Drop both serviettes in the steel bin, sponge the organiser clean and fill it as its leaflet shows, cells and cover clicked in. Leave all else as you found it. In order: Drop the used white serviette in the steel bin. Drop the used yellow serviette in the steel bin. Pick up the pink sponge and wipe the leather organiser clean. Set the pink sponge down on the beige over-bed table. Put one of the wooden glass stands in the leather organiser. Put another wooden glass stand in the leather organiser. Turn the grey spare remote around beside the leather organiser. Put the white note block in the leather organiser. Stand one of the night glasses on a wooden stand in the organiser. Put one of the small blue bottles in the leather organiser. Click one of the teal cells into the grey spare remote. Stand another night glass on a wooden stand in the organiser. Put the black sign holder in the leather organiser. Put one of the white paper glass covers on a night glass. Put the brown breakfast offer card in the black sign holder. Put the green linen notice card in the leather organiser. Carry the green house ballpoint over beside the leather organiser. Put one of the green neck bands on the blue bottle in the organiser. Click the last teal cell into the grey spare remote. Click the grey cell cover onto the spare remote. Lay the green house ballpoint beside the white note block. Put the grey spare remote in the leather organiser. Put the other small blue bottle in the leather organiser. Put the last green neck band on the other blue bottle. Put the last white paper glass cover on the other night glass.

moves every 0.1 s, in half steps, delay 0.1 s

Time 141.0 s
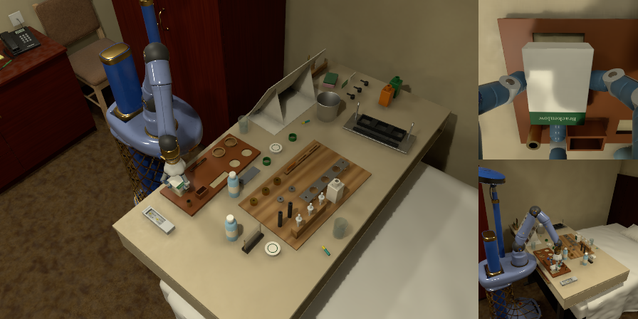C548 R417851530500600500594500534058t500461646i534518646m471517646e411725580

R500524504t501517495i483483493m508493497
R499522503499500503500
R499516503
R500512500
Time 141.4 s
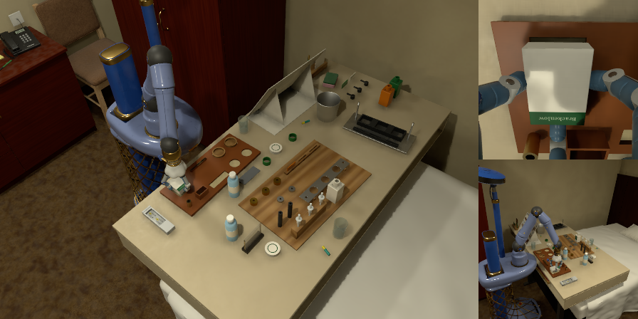C548 R417855530499600499594501534058t500461646i534518646m470517646e415726578

hold
R500500500
hold
hold
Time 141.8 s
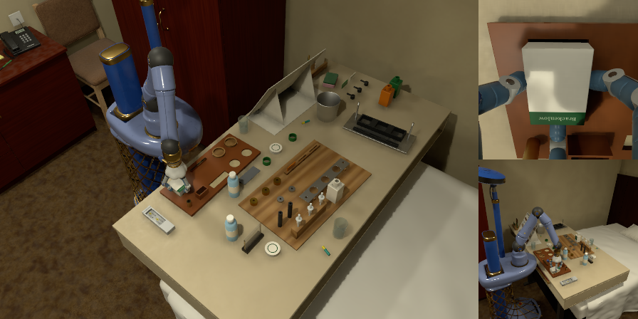C548 R417857530498600499594502534058t500461646i534518646m470517646e415727577

hold
R500502500
R500504500
R498506501501500502500
R498508501
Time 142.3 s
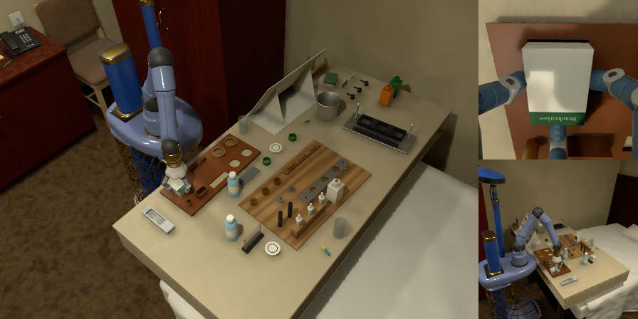C548 R417858530498600499594502534058t500461646i534518646m470517646e415727576

R500508500
R500508500
R500508500
R500508500
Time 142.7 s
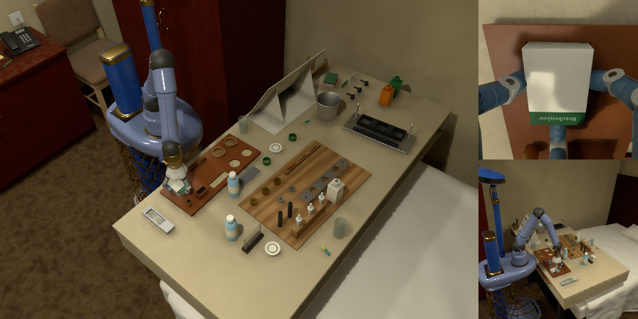C548 R416860530498600499594502534058t500461646i534518646m470517646e416728575

hold
R500498500i484483494m507494498
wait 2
Ri483483493
hold
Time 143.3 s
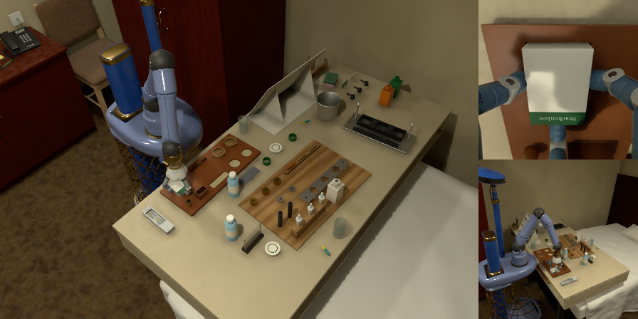C548 R417860530498600499594502534058t500461646i534518646m470517646e417729574

R500500500
Rt501510498i489490497m504496499
Rt500502500i498498500m501499500
Rt500499500i501500500m499500500
Rt500499500i501501500m499501500
Rt500499500i502501500m498501500
Rt500498500i502501500m497502500
Rt500493499i507504500m490506500
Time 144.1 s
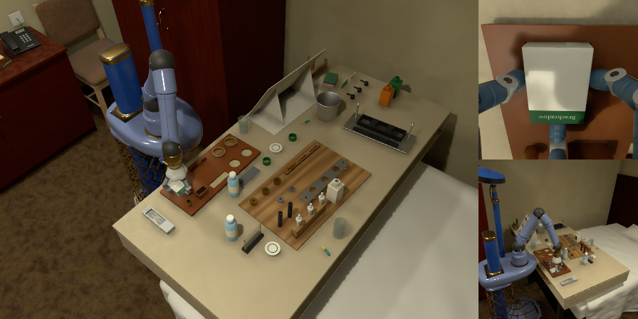C548 R417860530498600499594502534063t500458647i535520646m469517646e417729574

Rt500492500i509505500m487508500
Rt500495500i509506500m487508500
Rt500499500m490506500
Ri501501500m494504500
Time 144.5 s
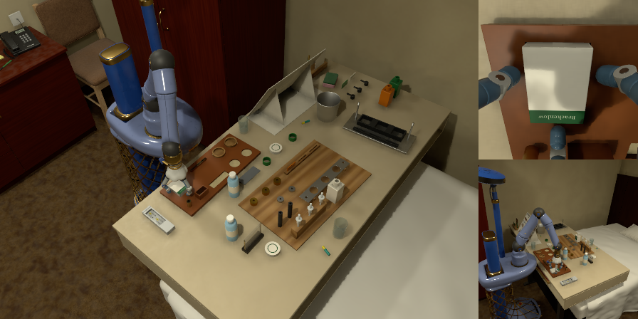C548 R417860530498600499594502534083t500451647i544525646m457525646e417729574

Ri498499500
Rm499501500
Ri497499500m501500500
Rm502499501
R500498500m503499501
R500494500m504498501
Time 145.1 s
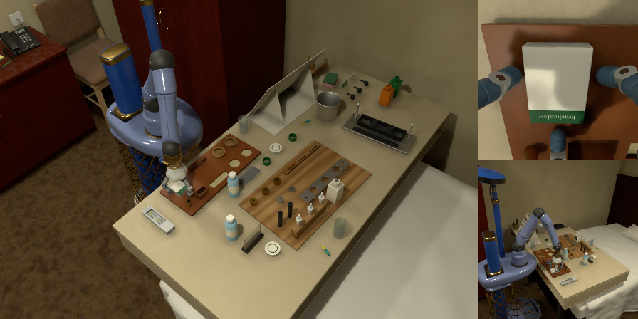C548 R417860530498600499594502534084t500452646i542525646m454527646e417729574

R503484501m504498500
R511468504m503498500
R524458509500498500500t500504500i496498500m503498500
R545452518500496500500t500505500i496497500m504497500
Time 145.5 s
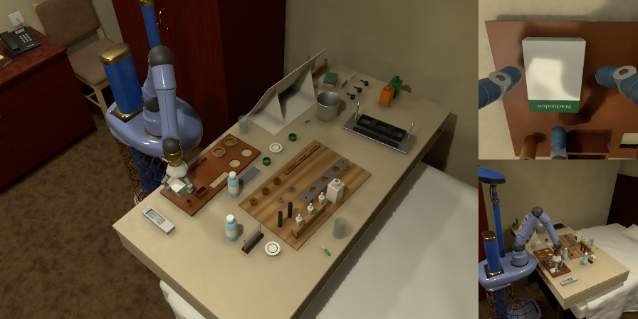C548 R418855531498600499594502534081t500452646i542524646m458525647e416727578

R567452528500496500500t500505500i496497500m504497500
R587458540502496499500t500504500i496498500m504497500
R600466550502494499500t500502500
R604472557502494499500t500507499i491495498m509495498
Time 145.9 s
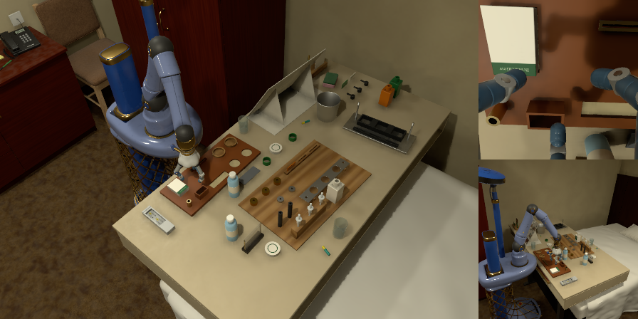C548 R434846538498600499593502537070t500458646i537521646m462522647e415723588

R601474563502494499500t500501500i499499500m502499500
R596474570502494499500t500499500
R593476577502494499500
R586476587501492497500
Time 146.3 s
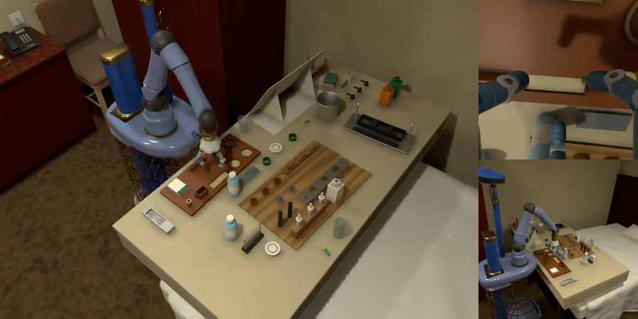C548 R455840552498600499591502541064t500459646i534520646m465520647e417722596

R579476592501492497500
R572476600502494499500e505498537
R562480602502494499500
R554486609501492497500
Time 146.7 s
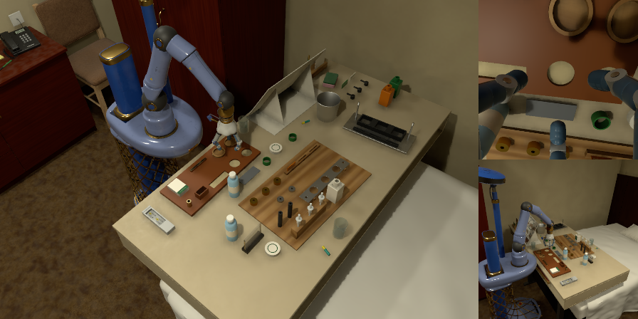C548 R472835572498600499589502546066t500459646i535520646m465520647e418721603

R544488612501492497500
R536490617502494499500
R528494619502494499500
R520498622502494499500
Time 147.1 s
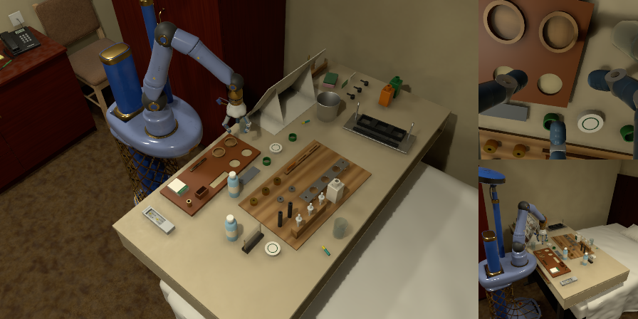C548 R482833596499600499587501550066t500459646i535520646m465520647e418721610

R514500616502494499500
R508502603502494499500
R504502583
R501502558502496499500
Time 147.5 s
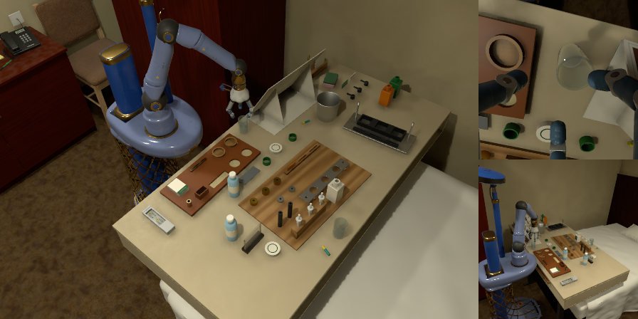C548 R485833620500600499584501554066t500459646i535520646m465520647e419722616

R499500533
R499500513
R500500504502500499500
hold
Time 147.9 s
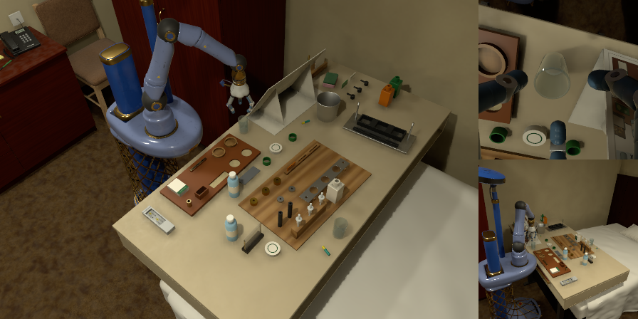C548 R485833626500600499584500555066t500459646i535520646m465520647e420722618

hold
R503504492
R505512487
R509524485
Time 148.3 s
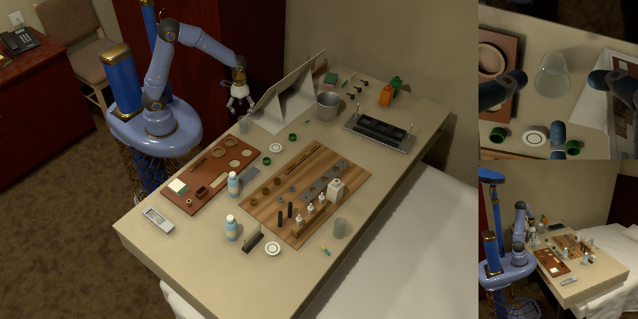C548 R485834626500600500584500555066t500459646i535520646m465520647e420722618

R509536485
R508548488e533516512
R504554494
R501552497500502500500
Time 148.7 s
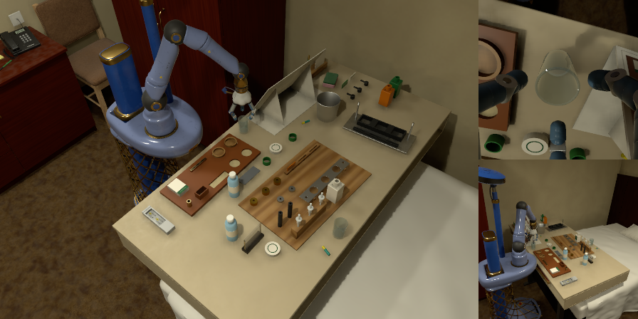C548 R487842623500600500584500555066t500459646i535520646m465520647e425725619

R500542500
R498526501
R498514501
R499506498
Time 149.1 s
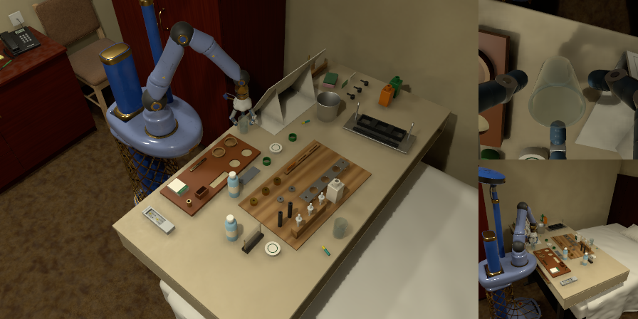C548 R487850623500600500584500554066t500459646i535520646m465520647e431728620

hold
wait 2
Rt500504500i496498500m505498500
hold
Rt500504500i496498500m505497500
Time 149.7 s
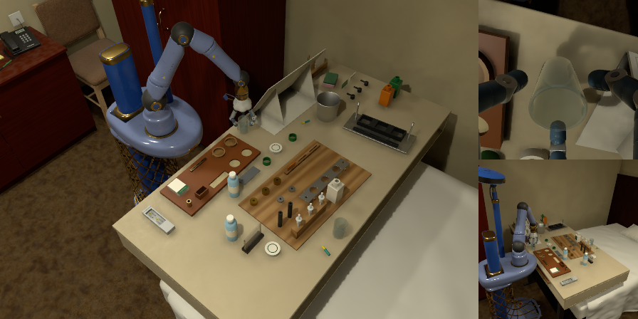C548 R487851623500600500584500554065t500459646i535520646m465520647e432728620

Rt500504500i496498500m505497500
Rt500504500i496498500m505497500
Rt500504500i496498500m505497500
Rt500504500i496498500m505497500
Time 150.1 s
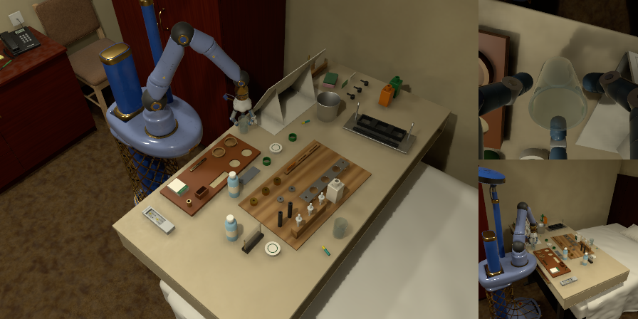C548 R487851623500600500584500554052t500465646i530517646m472517647e432728620

Rt500504500i496498500m500500499
Rt500499500i500499500m501499499
Rt500505499i493496498m509495497
Rt500511496i486491494m517490493
Rt500516494i480489491m521488491
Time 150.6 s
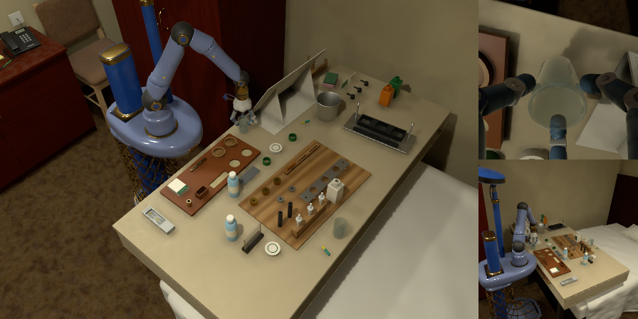C548 R487851623500600500584500554048t500467646i528516647m474515646e432728620

Rt500515495
Ri481490492m518489492
hold
hold
R500494500
